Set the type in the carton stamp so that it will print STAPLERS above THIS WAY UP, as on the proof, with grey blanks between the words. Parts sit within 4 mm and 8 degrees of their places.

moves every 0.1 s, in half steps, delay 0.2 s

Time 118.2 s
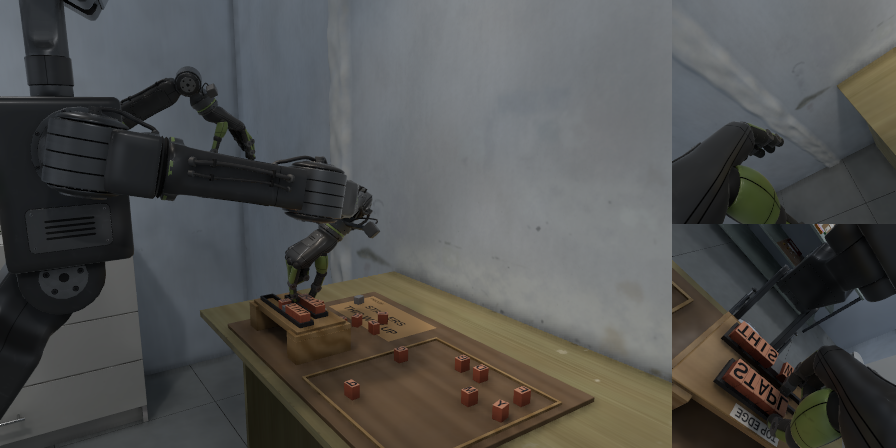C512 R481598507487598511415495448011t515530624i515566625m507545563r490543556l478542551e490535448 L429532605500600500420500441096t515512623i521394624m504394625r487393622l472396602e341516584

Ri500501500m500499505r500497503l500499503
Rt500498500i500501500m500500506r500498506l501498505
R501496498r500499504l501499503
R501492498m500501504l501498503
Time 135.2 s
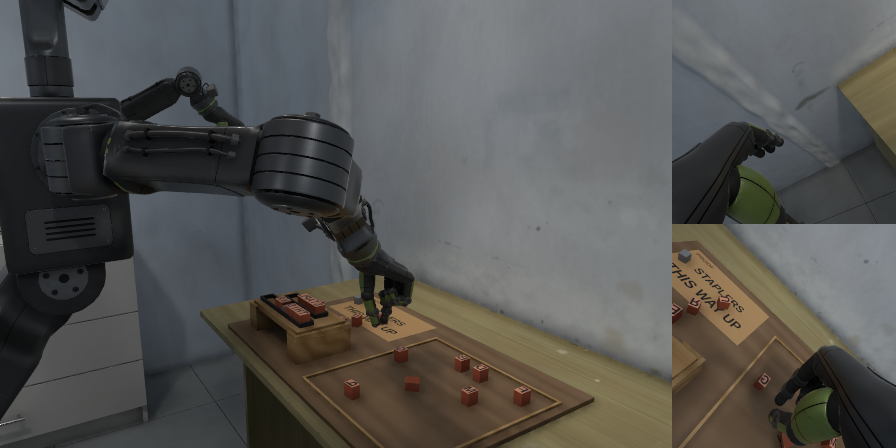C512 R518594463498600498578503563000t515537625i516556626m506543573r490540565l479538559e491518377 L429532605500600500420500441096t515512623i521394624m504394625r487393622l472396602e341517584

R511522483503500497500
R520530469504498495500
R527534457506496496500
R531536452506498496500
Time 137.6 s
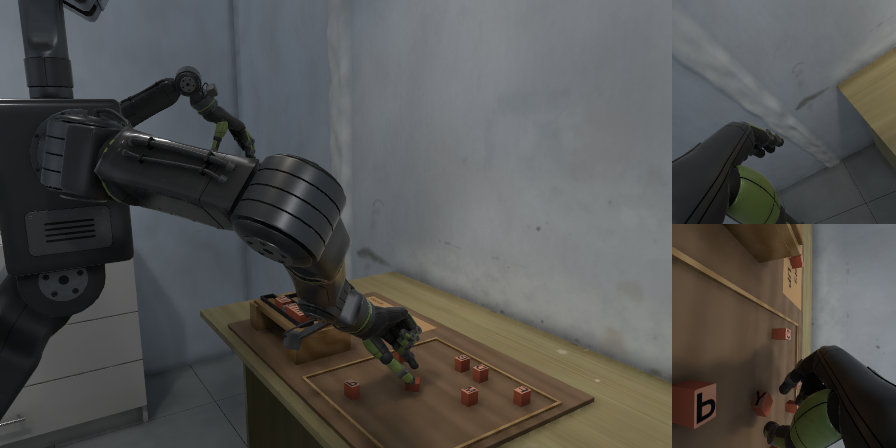C512 R529611449565574483525499597020t515522625i515571625m506544574r490540566l479539560e487528372 L429532605500600500420500441096t515512623i521394624m504394625r487393622l472396602e341517584

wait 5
R501498498
hold
hold
R499498497
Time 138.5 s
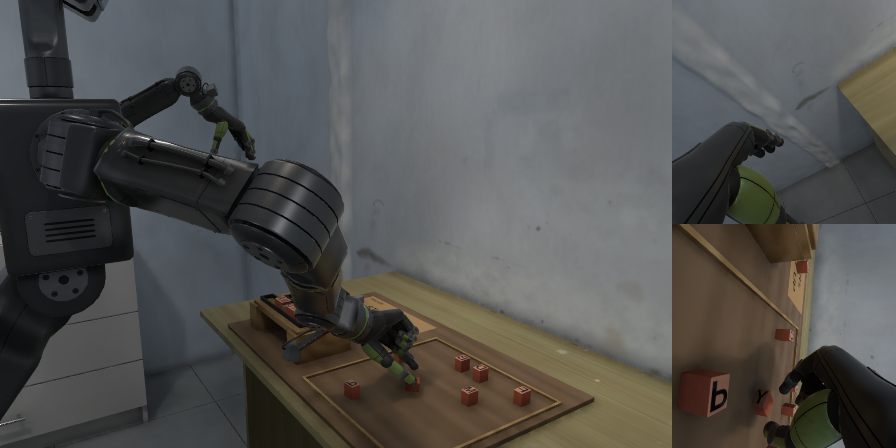C512 R529611449570570485521499598020t515522625i515571625m506544574r490540566l479539560e487529372 L429532605500600500420500441096t515512623i521394624m504394625r487393622l472396602e341517584

hold
R501500498
R504506500503496497500
R508512501506492496500
R504518500
R501522498502496501500t500507500i500496500
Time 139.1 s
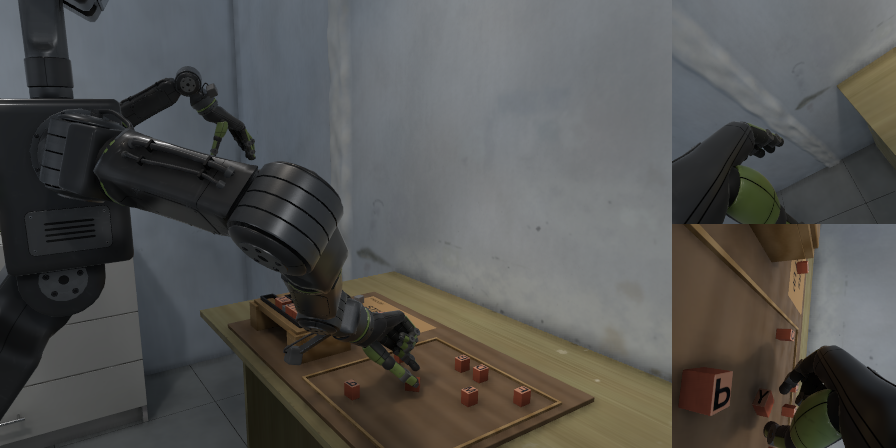C512 R530612449571570488519498598020t515522625i515571625m506544574r490540566l479539560e487530371 L429532605500600500420500441096t515512623i521394624m504394625r487393622l472396602e341517584

R500516500
R500510500t500506500
R498504499t501506500i500496500
Ri500496500
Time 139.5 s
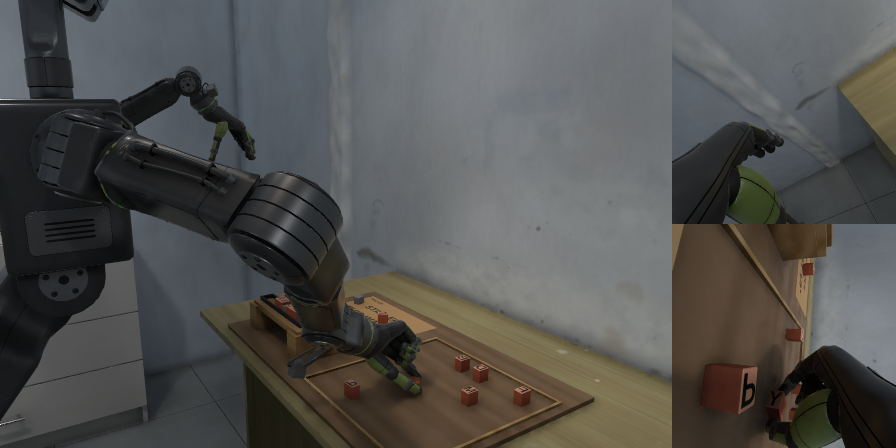C512 R531616449571570491517496599014t514527625i516568625m506544574r490540566l479539560e486532372 L429532605500600500420500441096t515512623i521394624m504394625r487393622l472396602e341517584

R498502499500500500500t502506500
Rt502507499i500496500
Rt503505498i500497499
Rt503508497i501493498m500500498r500500498l500501498
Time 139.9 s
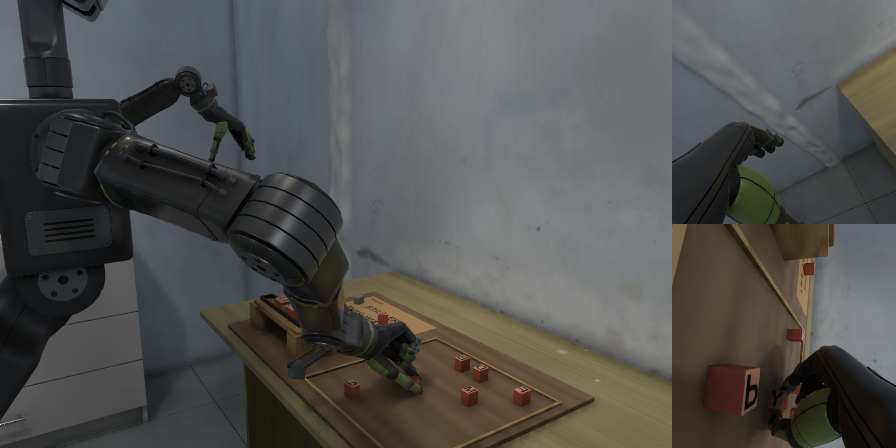C512 R531616449571569490517496598009t513530625i516565625m506544574r490540566l479539560e486533372 L429532605500600500420500441096t515512623i521394624m504394625r487393622l472396602e341517584

R499498497t503511497i501490497m500500497r500500497l501500497
R499486497m500500497l501500497e502488501
R498472499t502508498i501492498m500500497r500500497l501501497
R498468499502500505500t501504499i501495499m500500497r500500497l501500497
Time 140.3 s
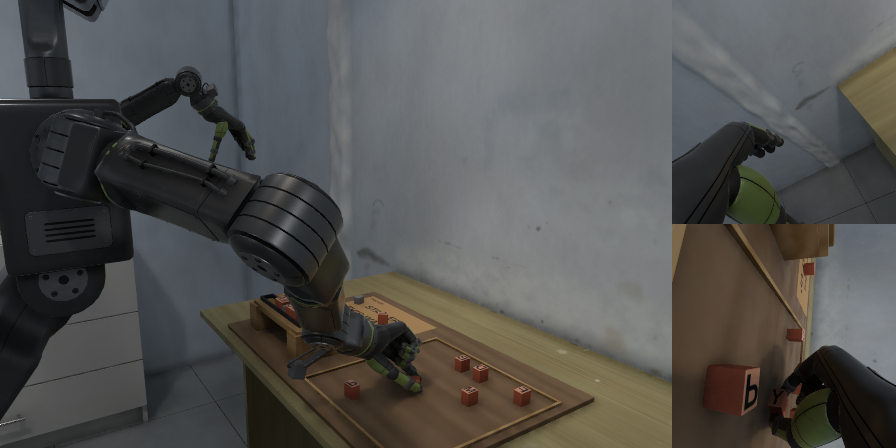C512 R531616449571570490517496598007t514532624i515564625m507544572r490540564l479539558e486533372 L429532605500600500420500441096t515512623i521394624m504394625r487393622l472396602e341517584

R494476498503500516500i501496499m500500497l500500498
R494480498505502527500m500500497r500501498l500501498
R496484500507502539500t500504499l500501499
R494488500508502548500l500501500
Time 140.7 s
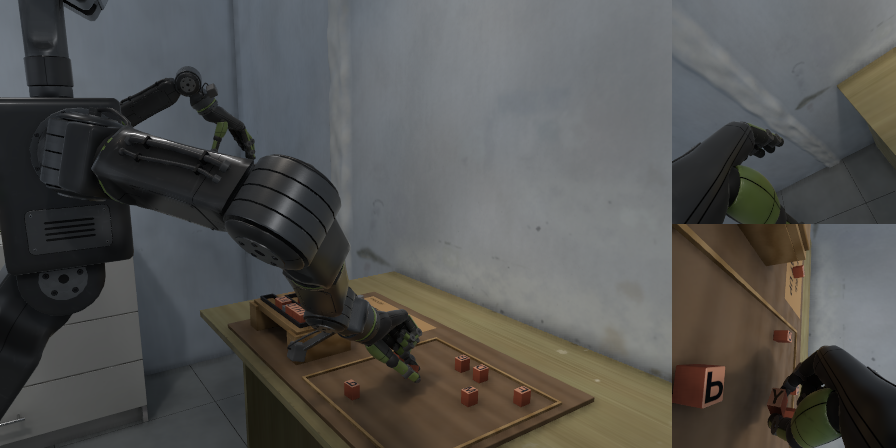C512 R530611449565575491517496598008t514531624i516564625m507544568r490540561l479539555e486528370 L429532605500600500420500441096t515512623i521394624m504394625r487393622l472396602e341517584

R493490502511500555500
R495490502510502547500t500506499i500494499
R499490502507504528500t501507498i501493498r500501499l500500499
R496496499503502516500t501506499i501494499m500500499r500501498
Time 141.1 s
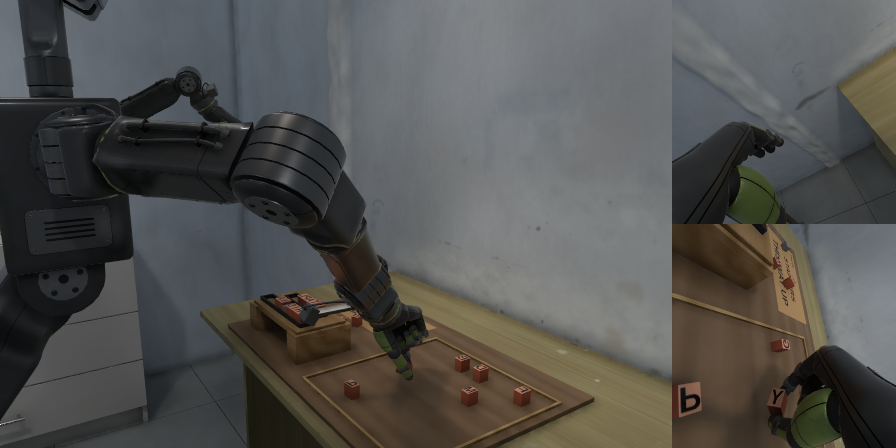C512 R528610450534594497519496598008t514531624i516564625m507544567r490541560l478540554e488518371 L429532605500600500420500440096t515512623i521394624m504394625r487393622l472396602e341517584

R498500495500500511500t500504499i500496499r500501499
R500500496500502511500i500496499m500500501l501500500
R500496500503502510500r500500501l501500501
R501498498503502510500e500498504
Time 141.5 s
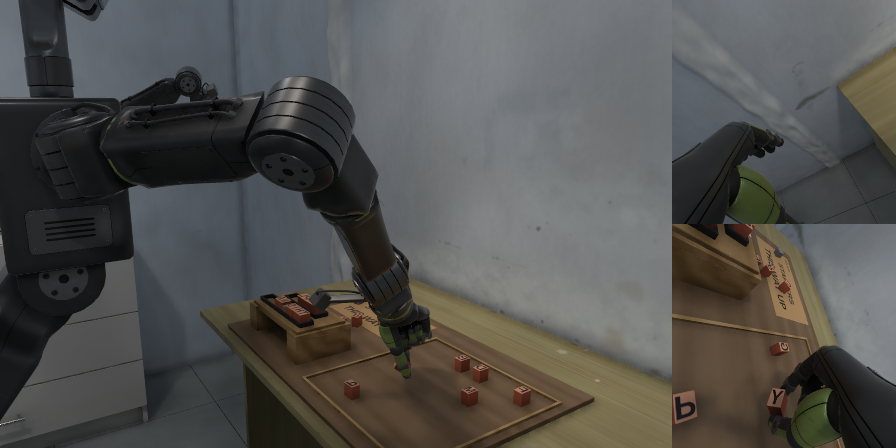C512 R527610450522598498521497598008t514531624i515564625m507544566r490542559l478540553e490510377 L429532605500600500420500441096t515512623i521394624m504394625r487393622l472396602e341517584

R501498498502500511500
R497498501502500511500e496524488
R497500501504500512500
R498498499505500510500
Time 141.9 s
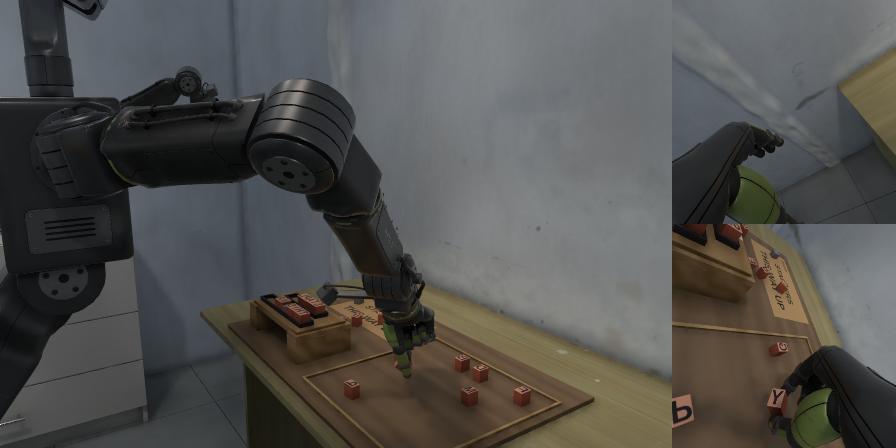C512 R527610450514599500522497597008t513531624i515564625m507544567r490542560l479540554e491511377 L429532605500600500420500441096t515512623i521394624m504394625r487393622l472396602e341517584

R497498497503500510500
R498498499503500510500
R498500499503500516500
R496504499507502537500
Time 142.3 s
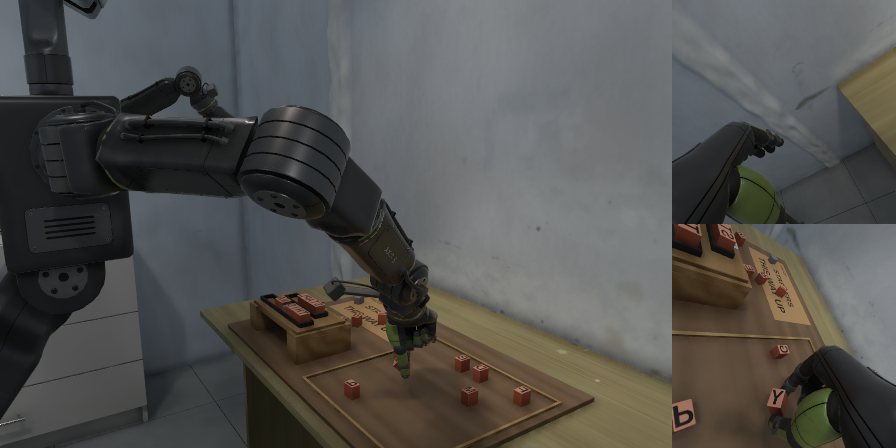C512 R526610450506600502522497597008t513531624i515564625m507544567r490542560l479540554e489517373 L429532605500600500420500441096t515512623i521394624m504394625r487393622l472396602e340516584

R494506500513502556500
R493506502518502566500
R492506504520502567500i501495499e513568545
R492506504518502560500e508574548
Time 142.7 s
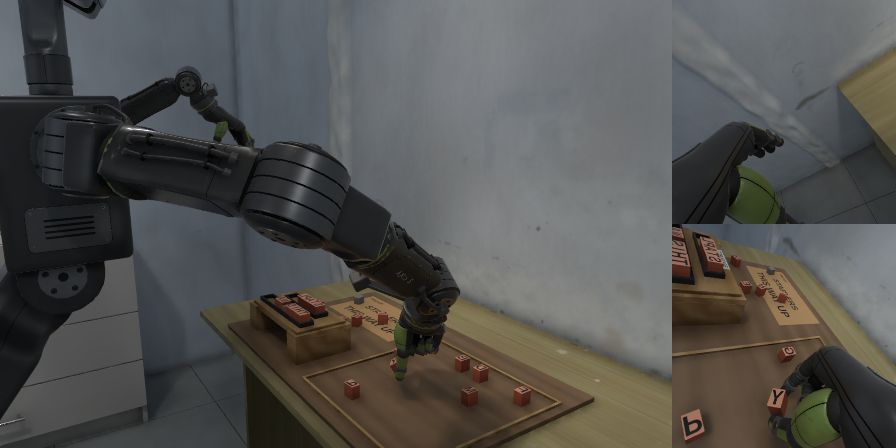C512 R524611450475596509525497597008t513531624i515564625m507544567r490542560l479540554e489525374 L429532605500600500420500441096t515512623i521394624m504394625r487393622l472396602e340516584

R492508499514500548500t500506498i501494498
R494506500509500533500t500505499i501495499m500500499e500548539
R496506500505500521500t500504499
R496510499t501504499i500496499m499500500
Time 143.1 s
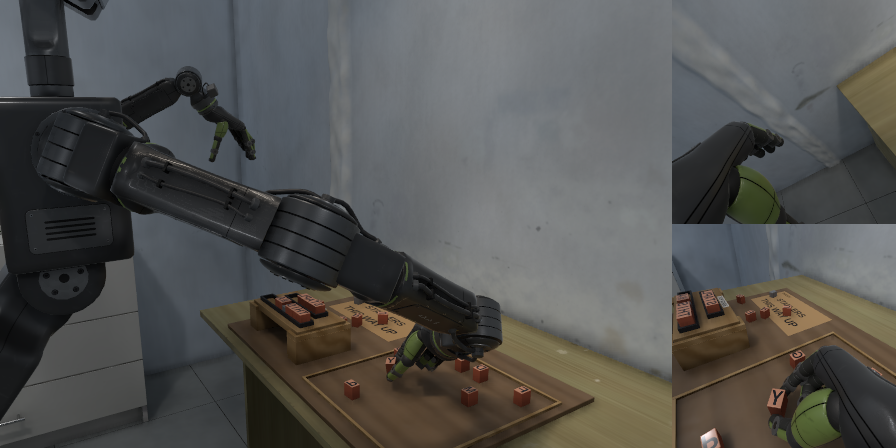C512 R521612452437575521527496596008t513531624i516564625m507544567r490542560l479540554e491541386 L429532605500600500420500441096t515512623i521394624m504394625r487393622l472396602e341517584

R498514499m500500501
R499516497e495520509
R499512497e495520507
hold
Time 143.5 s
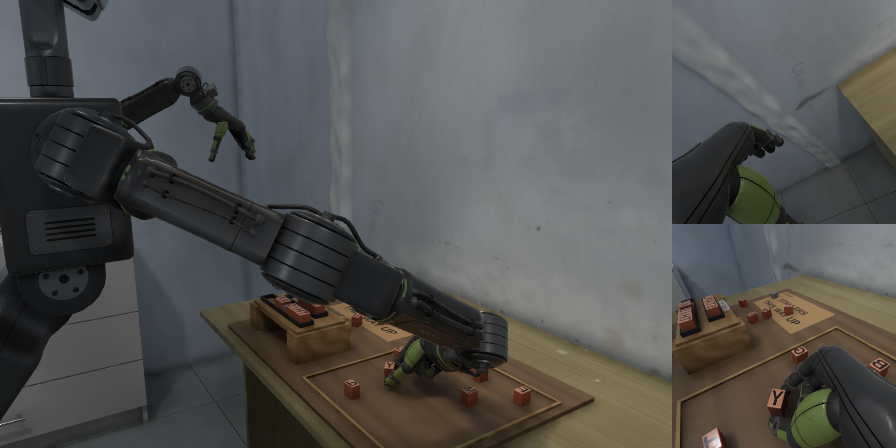C512 R520615452434572522528496596008t513531624i515564625m507544567r490542560l479540554e490546389 L429532605500600500420500441096t515512623i521394624m504394625r487393622l472396602e341517584

R498500499
hold
hold
R498506499
R498510499t500501500i500498500
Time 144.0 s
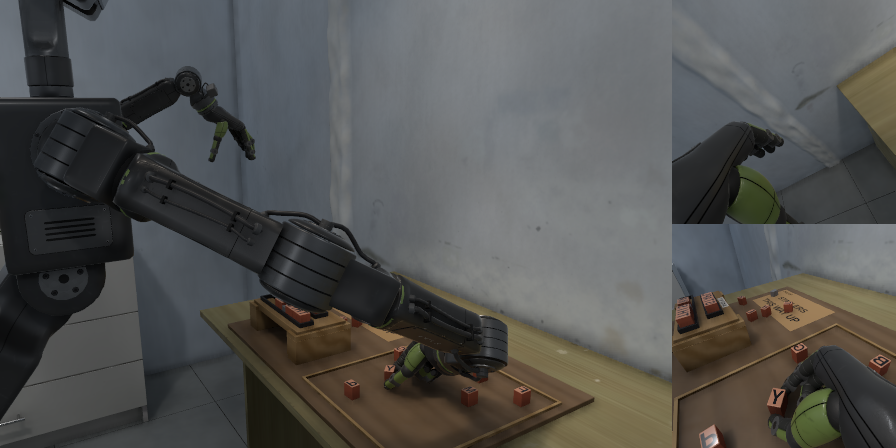C512 R520616451434572522528496596008t514531624i515564625m507544567r490542560l479540554e490547389 L429532605500600500420500441096t515512623i521394624m504394625r487393622l472396602e341517584

Rt499499500i500501500e496514505
R496502500t498497500i500503500
R496492500t497494500i500505500
R496480499t498490500i500506500m500500502r500500502l500500502
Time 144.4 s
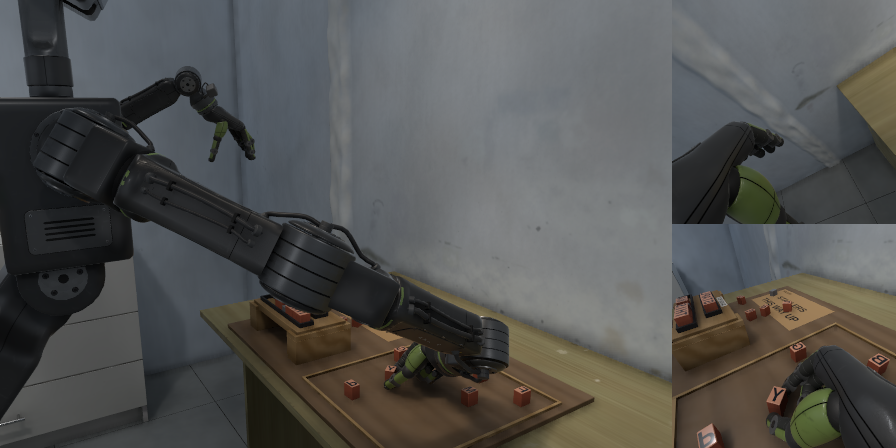C512 R521616451434572522528496596008t516531624i515566626m507544567r490542560l479540554e490548390 L429532605500600500420500441096t515512623i521394624m504394625r487393622l472396602e341517584

R498470499i500503500r500499504l500500503e494496481
R499466497t501496500i500501500m499500505r500499504
R496470499498500495500m499500505r500498503
R498474499497500486500m500499503r500500502l500500502
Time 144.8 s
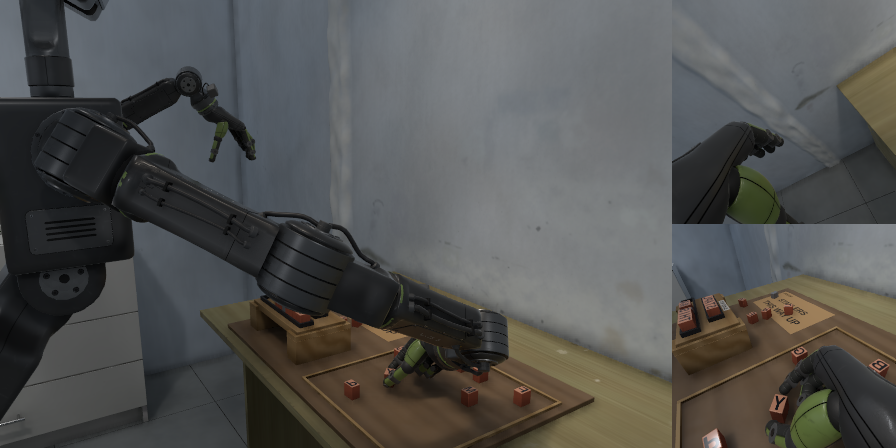C512 R521613452434572521528497596020t514523624i515571625m507544569r490542562l479540556e489547387 L429532605500600500420500441096t515512623i521394624m504394625r487393622l472396602e341517584

R494482500493500472500m500500502r500500502
R491486501490502458500
R487488501487502444500l500499501
R484492503484500434500
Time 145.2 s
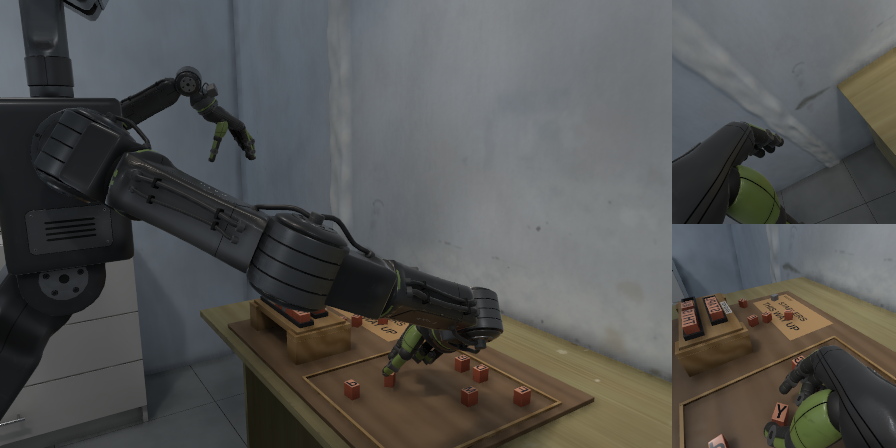C512 R520608452446582518527497596021t515522624i515571626m506543574r490541565l478540559e487540376 L429532605500600500420500441096t515512623i521394624m504394625r487393622l472396602e341517584

R484494503486500439500
R488496504490500452500
R492498504494500466500l501500500
R495500502495500479500
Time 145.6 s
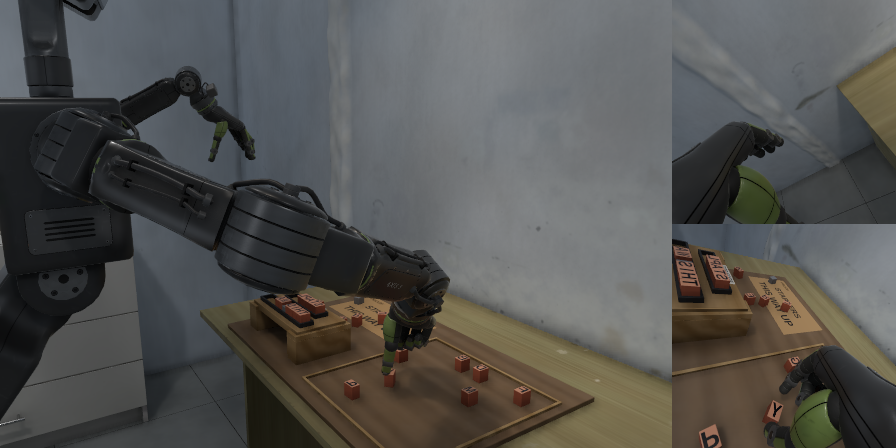C512 R519608452487599508526496597021t515522624i515571626m506544574r490541566l478539559e482532366 L429532605500600500420500441096t515512623i521394624m504394625r487393622l472396602e341517584

hold
R498500499501500498500
hold
hold
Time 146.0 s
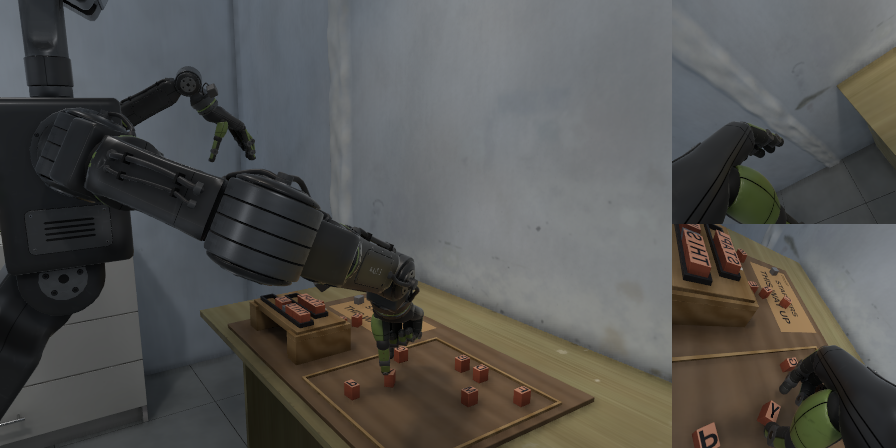C512 R519608452501600505525495597021t515522624i515571626m506544574r490541566l479539559e482531365 L429532605500600500420500441096t515512623i521394624m504394625r487393622l472396602e341517584

R501504498498500499500
R504512500
R504522500500502500500
R503526499t500505500i500495500
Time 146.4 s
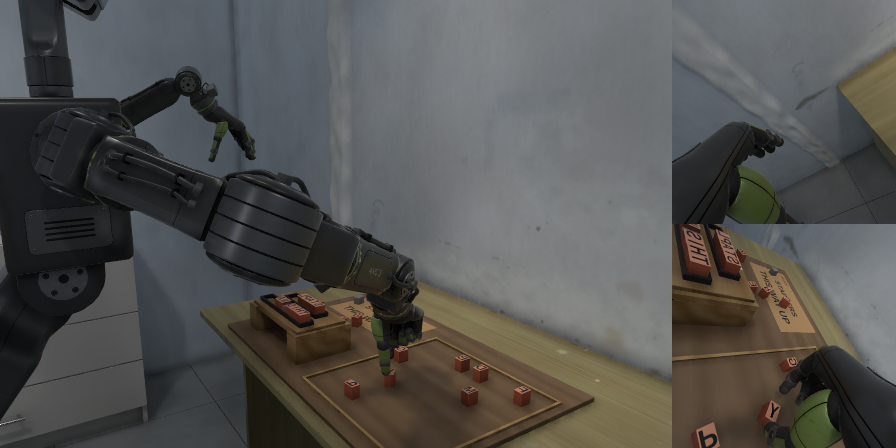C512 R520609452501600505525495597021t515522624i515571626m506544574r490541566l479539559e482531366 L429532605500600500420500441096t515512623i521394624m504394625r487393622l472396602e341517584

R498518499
R499510497i500494500
Rt500504500i500494500
Ri500494500
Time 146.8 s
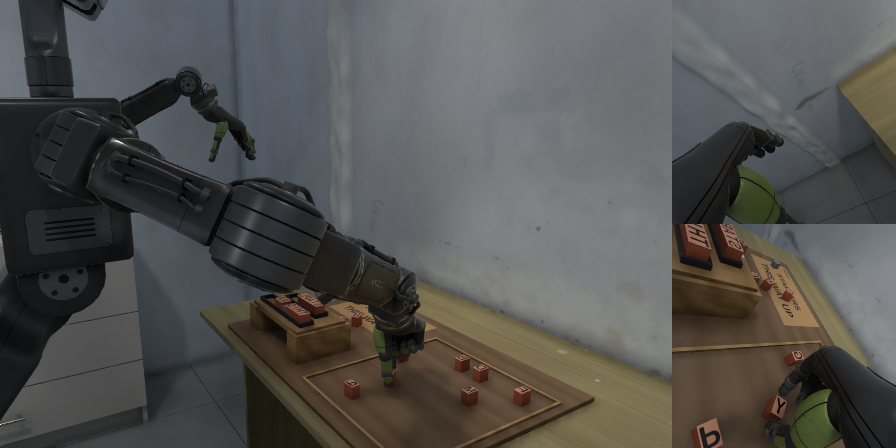C512 R520614452501600505526495596015t515526624i515567626m506544574r490541566l479539559e483534367 L429532605500600500420500441096t515512623i521394624m504394625r487393622l472396602e341517584

Rt500504500i500494500
Rt501500500i500498499
Rt501505499i501494498m500500499r500500499
R498498499t501509498i502491497m500500497r500500497l500500497
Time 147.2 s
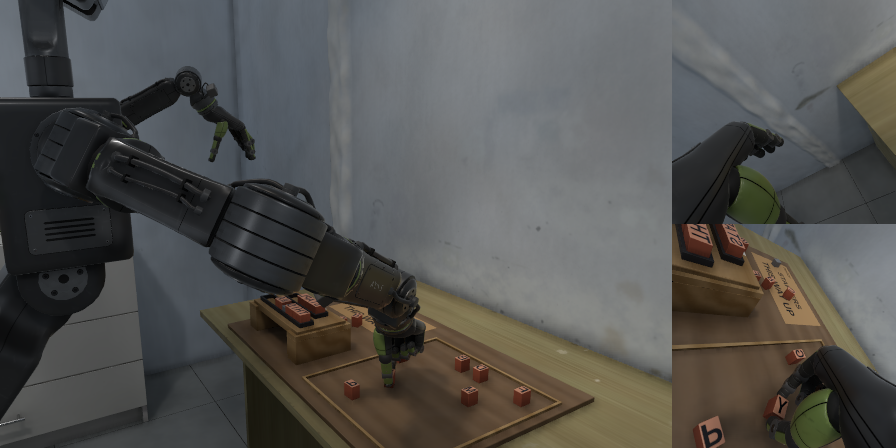C512 R520614452501600505526495596010t515528624i515562626m506544574r490541566l479539559e483534367 L429532605500600500420500441096t515512623i521394624m504394625r487393622l472396602e341517584

Rt500511497i501491497
R498490499t500511497i501491497m500500497r500500497
R498482499m500500497r500500497l501501498
R498476499m500500497l501501498
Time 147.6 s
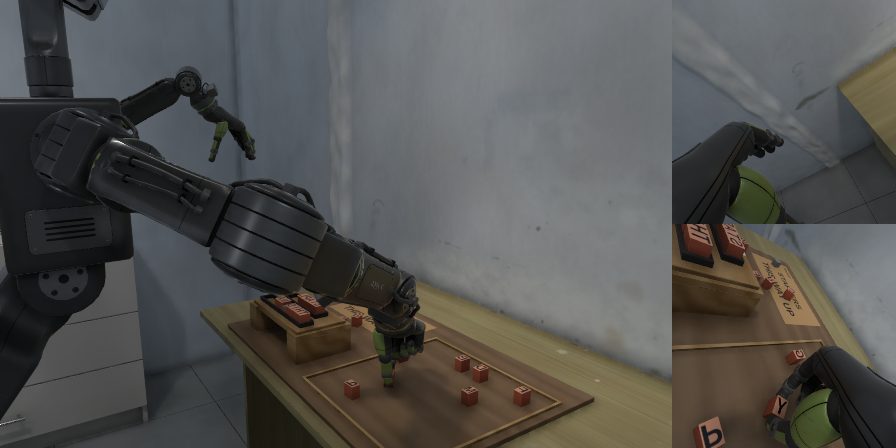C512 R520614452501600505526495596008t515529624i516561625m506544572r490540563l479539557e483534367 L429532605500600500420500441096t515512623i521394624m504394625r487393622l472396602e341517584

R498472499i502490497m500500497r500500497l500501498
R492466505500502500500
R484462513498506499500m500500497r500500497l500500498e503482499
R471460527497510501500
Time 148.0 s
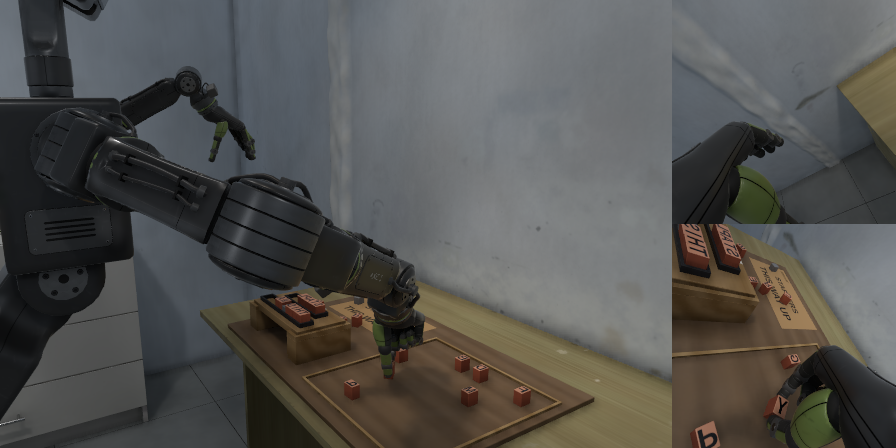C512 R520609452501600505526495596008t515529624i516561625m506544568r490540560l479541554e482531366 L429532605500600500420500441096t515512623i521394624m504394625r487393622l472396602e341517584

R457460541497516503500m500500497r499501498l500501498
R440462559495522502500
R430460572494528504500m500501498l500501498
R429460576494530504500t502510497m500501498r500501499
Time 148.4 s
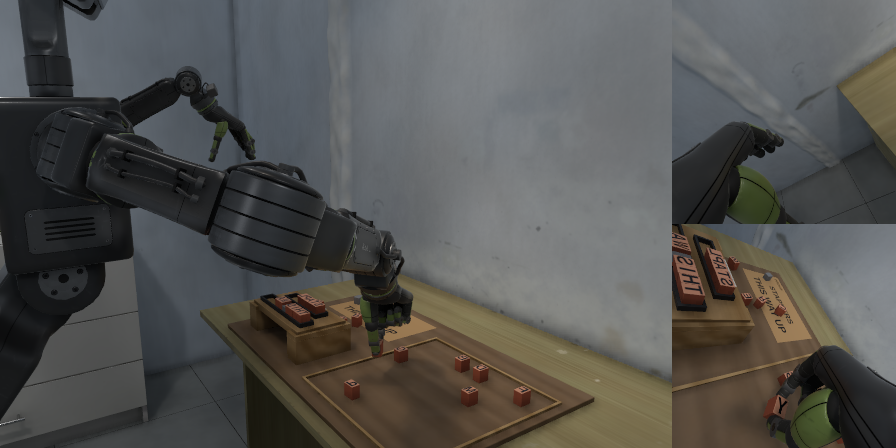C512 R514602458501600503534497594008t515529624i516561625m506544565r490541558l479541552e483529366 L429532605500600500420500441096t515512623i521394624m504394625r487393622l472396602e341517584

R427464575495532502500
R427468575495532502500e540522594
R427472575494532504500t501510498r500501499e540520611
R428478573493532506500e530524625
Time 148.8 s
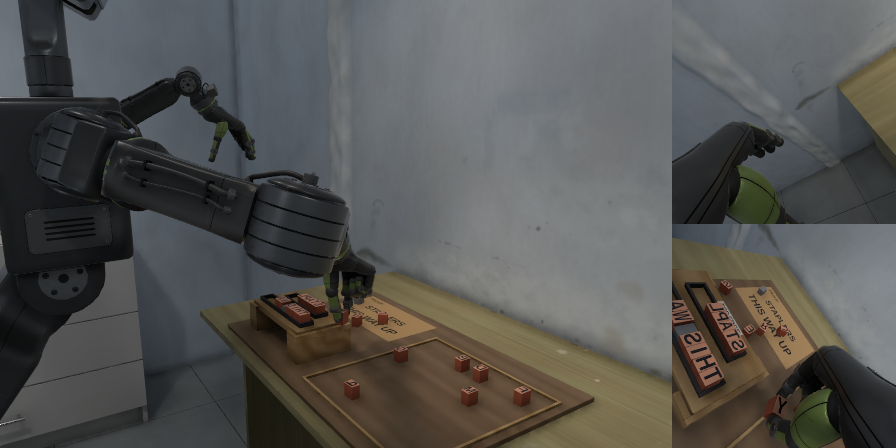C512 R499593475499600498553502585009t515529624i516561625m506545563r490542556l478542551e490534378 L429532605500600500420500440096t515512623i521394624m504394625r487393622l472396602e341517584

R428484571493530506500e519524631
R428490573494530504500e506526637
R431496570494530504500e494524635
R441500559497526503500e486518612
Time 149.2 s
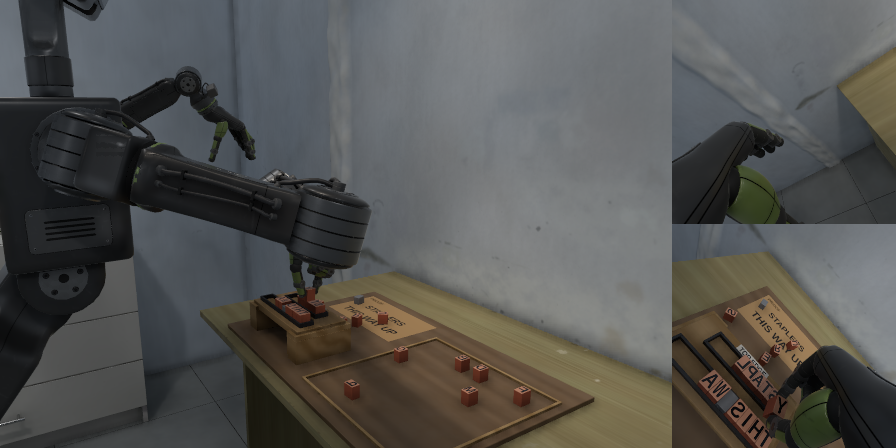C512 R484588492495600495572507569009t515529624i516561625m506545563r490543556l478542550e496539404 L429532605500600500420500441096t515512623i521394624m504394625r487393622l472396602e341517584

R453504546499520504500
R470506529499514502500
R481508516499508502500
R491510507
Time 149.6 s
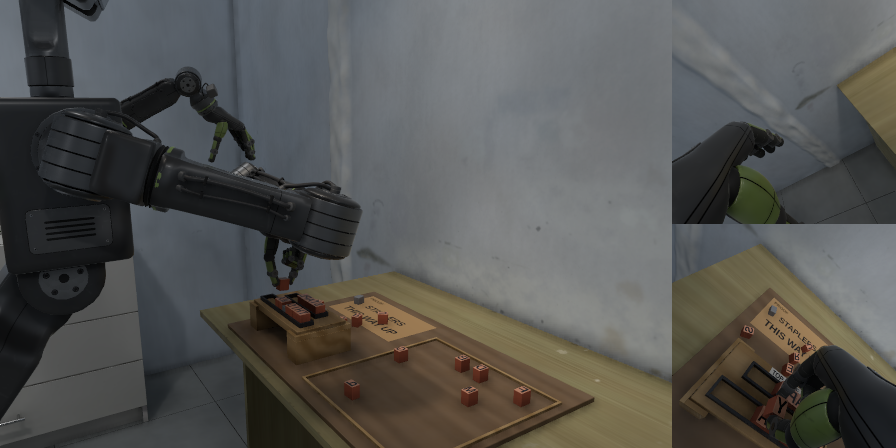C512 R471589506491599494583511554009t515529624i516561625m506545563r490543556l478542550e494543429 L429532605500600500420500440096t515512623i521394624m504394625r487393622l472396602e341517584

R497510501
R499506497
hold
hold
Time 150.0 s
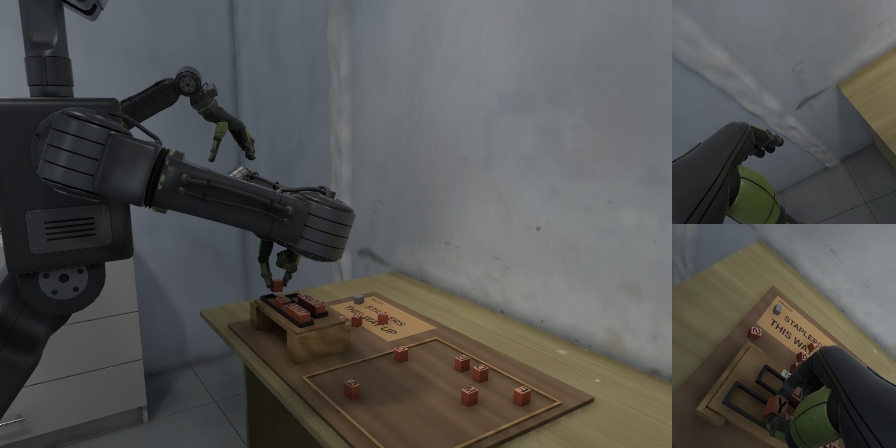C512 R468591508490599493585512551009t515529624i516561625m506545563r490543556l478542550e492545433 L429532605500600500420500441096t515512623i521394624m504394625r487393622l472396602e341517584

hold
R503508493500502500500
R504518489498502499500
R504520491498502499500
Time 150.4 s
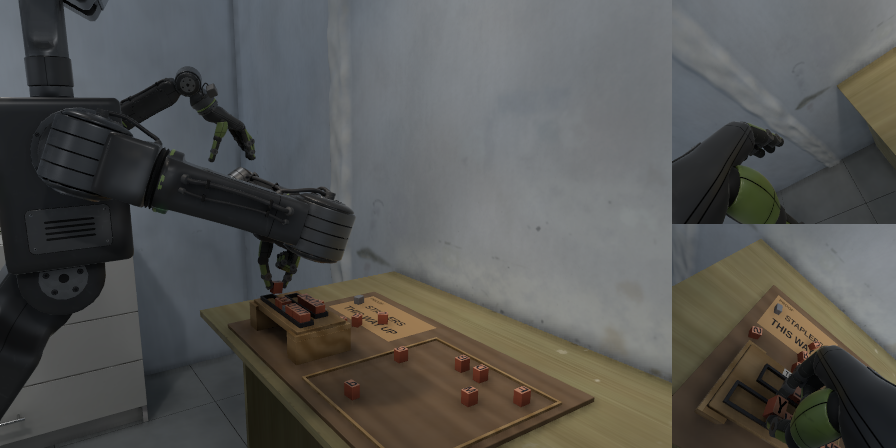C512 R468591508490599494585512551009t515529624i516561625m506545563r490543556l478542550e492546433 L429532605500600500420500441096t515512623i521394624m504394625r487393622l472396602e341517584

R501516496
R501512498
R501506498
R503500499i500491497
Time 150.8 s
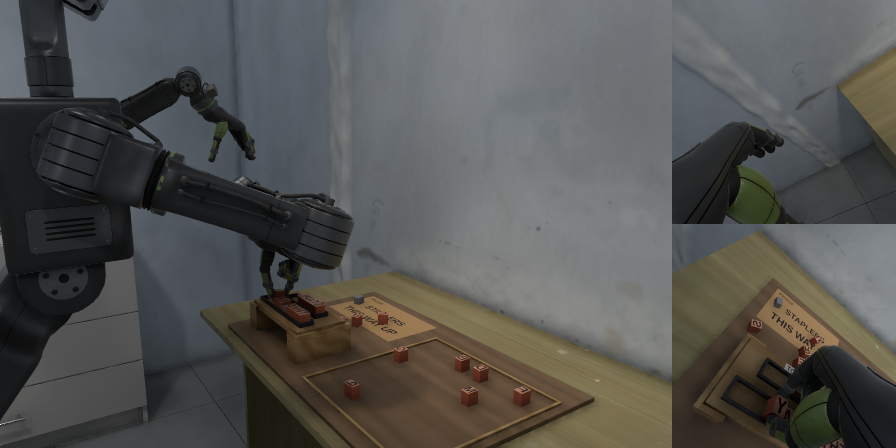C512 R469596507490599492586512550009t515529624i516561625m506545563r490543556l478542550e492548432 L429532605500600500420500441096t515512623i521394624m504394625r487393622l472396602e341517584

R503500499503500497500
R500502496505500491500
R496504492509500486500
R495504492511500483500
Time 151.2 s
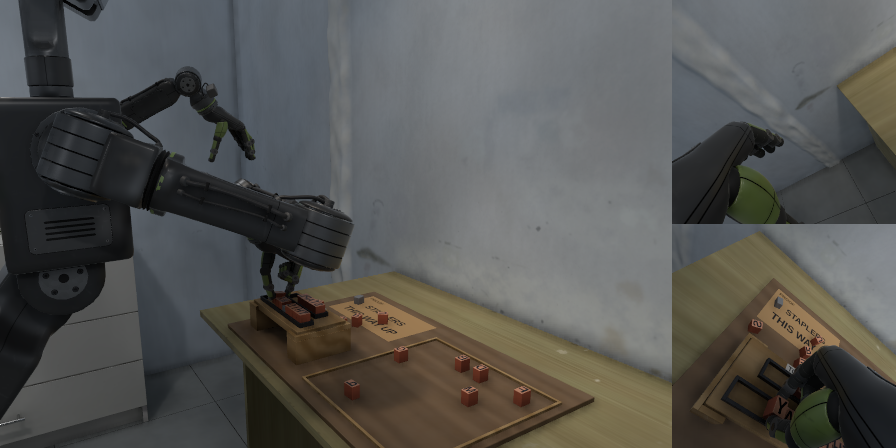C512 R469597507492599494586510550009t515529624i516561625m506545563r490543556l478542550e492548431 L429532605500600500420500441096t515512623i521394624m504394625r487393622l472396602e341517584

R495506492511500483500e497504501
R496504494507500488500
hold
hold
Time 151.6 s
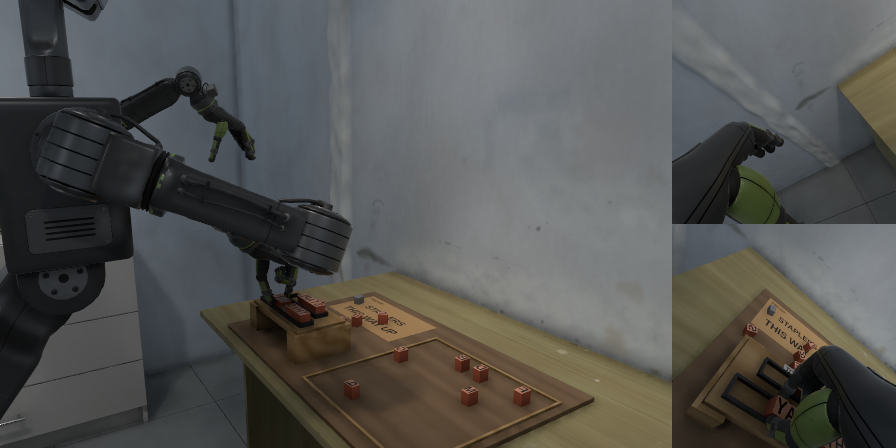C512 R469598506504600501586496550009t515529624i515561625m506545563r490543556l478542550e491549431 L429532605500600500420500441096t515512623i521394624m504394625r487393622l472396602e341517584

R499498497
Rt501508498i501494499
Rt500503499i500498499
R499500497t500499500i500501500
R499498497t500496500i500503500
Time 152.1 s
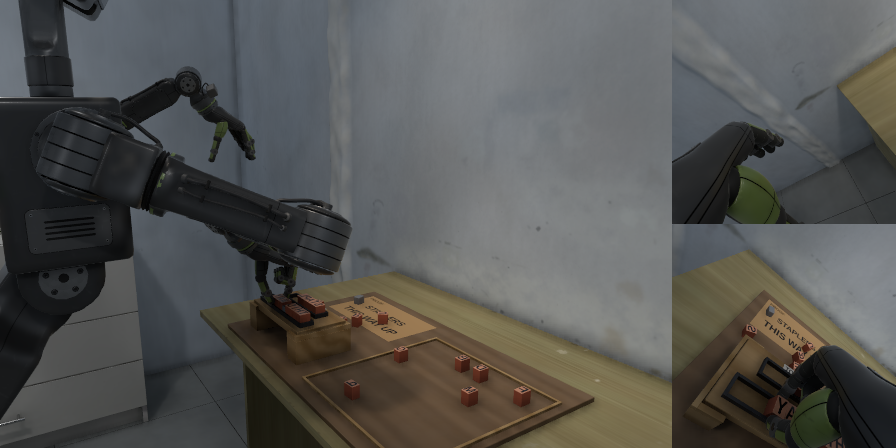C512 R469598506505600501586495550009t515529624i515561625m506545563r490543556l478542550e491550431 L429532605500600500420500441096t515512623i521394624m504394625r487393622l472396602e341517584

R499494497t500495500i500504500
R501488498
R501480498t500498500i500504500m500499504r500500503l500499503
R499476497m500498507r500499503
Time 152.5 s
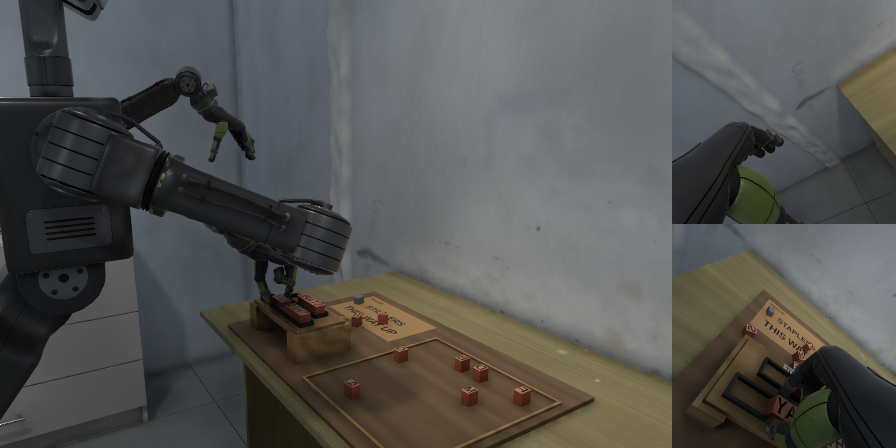C512 R468598506505600501586495550015t515525624i515565625m506545563r490543556l478542550e491549431 L429532605500600500420500441096t515512623i521394624m504394625r487393622l472396602e341517584

R501476498t500499500i500505500m500499508r500498507l501498506
R507482505500498500500m500500506r500499504l500499503
R516488515502496501500t500499500m500500505
R531496531502492501500m500500502r500500502l500500502
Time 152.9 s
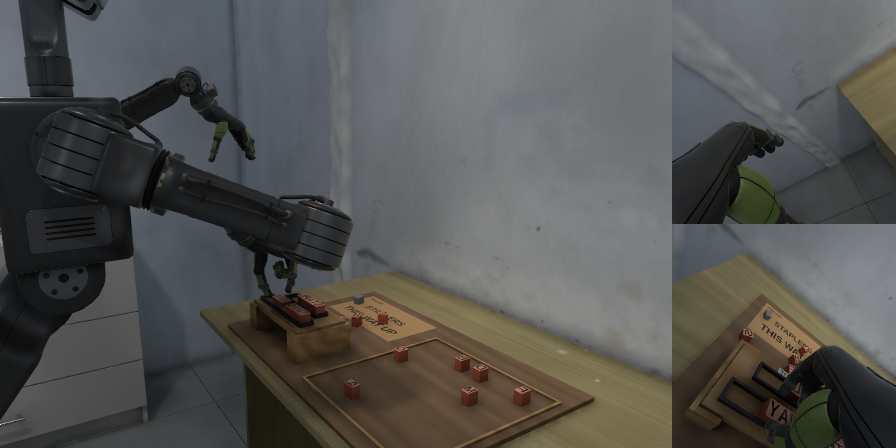C512 R469594506505600501586495550017t515523624i515569625m506543569r490541560l478540554e492548432 L429532605500600500420500441096t515512623i521394624m504394625r487393622l472396602e341517584

R546504547500488500500m500500502e505482508
R565512567501484498500r500500502e504478517
R577518580503480499500r500500502l500500502e500484522
R583522587502480501500e494492528
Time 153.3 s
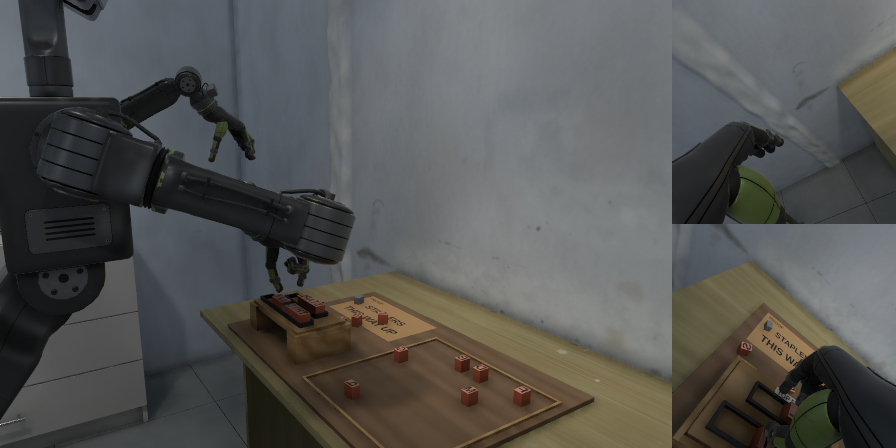C512 R477594515504600501582496556020t515523624i515572625m506543573r490541564l478540558e493544433 L429532605500600500420500441096t515512623i521394624m504394625r487393622l472396602e341517584

R585526587502478501500l501500501e487496540
R585530587504478500500r500499501e482500549
R584532585504480500500e475500561
R570530571503482499500
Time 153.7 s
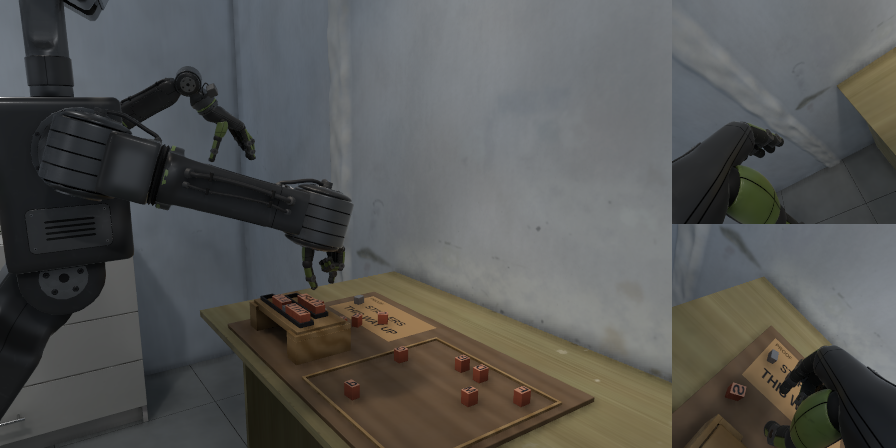C512 R493599532503600502574496567020t515523624i515572625m506543574r490541565l478540559e491542439 L429532605500600500420500441096t515512623i521394624m504394625r487393622l472396602e341516584

R557526558503486497500
R537524537503492497500
R521518523503494499500
R509510510
